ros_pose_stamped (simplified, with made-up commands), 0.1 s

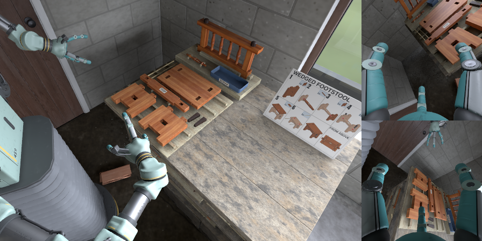R 478 -80 1104, -19 96 -23, 91 26 33, 142, tips 0 -82 147, 71 41 147, -71 41 147. L 379 482 1120, 82 16 -54, 18 -98 -3, 142, tips 0 82 147, 71 -41 147, -71 -41 147. Base. Camera 481 -599 1790, 24 58 -78, 93 -36 2
right_pose: {position: {x: 0.4785, y: -0.0801, z: 1.1041}, orientation: {x: -0.386, y: -0.682, z: -0.471, w: 0.404}}
right_gripper: {position: 0.1421}
right_thumb: {thumb_x: 0.0000, thumb_y: -0.0818, thumb_z: 0.1467}
right_index: {index_x: 0.0707, index_y: 0.0408, index_z: 0.1467}
right_middle: {middle_x: -0.0707, middle_y: 0.0408, middle_z: 0.1467}
left_pose: {position: {x: 0.3789, y: 0.4815, z: 1.1199}, orientation: {x: -0.876, y: -0.072, z: -0.474, w: 0.054}}
left_gripper: {position: 0.1421}
left_thumb: {thumb_x: 0.0000, thumb_y: 0.0820, thumb_z: 0.1466}
left_index: {index_x: 0.0711, index_y: -0.0410, index_z: 0.1465}
left_middle: {middle_x: -0.0711, middle_y: -0.0410, middle_z: 0.1465}
base: {forward: 0.0000, left: 0.0000, turn_left: 0.000}

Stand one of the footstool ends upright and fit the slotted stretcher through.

right_pose: {position: {x: 0.4771, y: -0.0786, z: 1.1050}, orientation: {x: -0.386, y: -0.683, z: -0.471, w: 0.403}}
left_pose: {position: {x: 0.3778, y: 0.4829, z: 1.1198}, orientation: {x: -0.875, y: -0.073, z: -0.475, w: 0.052}}
base: {forward: 0.0440, left: -0.0201, turn_left: 0.073}
